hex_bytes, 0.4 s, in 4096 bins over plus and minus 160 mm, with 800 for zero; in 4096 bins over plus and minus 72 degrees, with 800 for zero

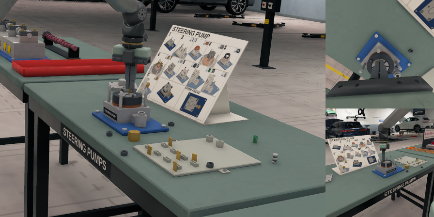R -76 355 1630, 0 100 0, 97 0 -26, 1. Base. Camera 460, 2 25 97, 100 -7 0

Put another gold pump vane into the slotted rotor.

802801841800800800FEE800800800
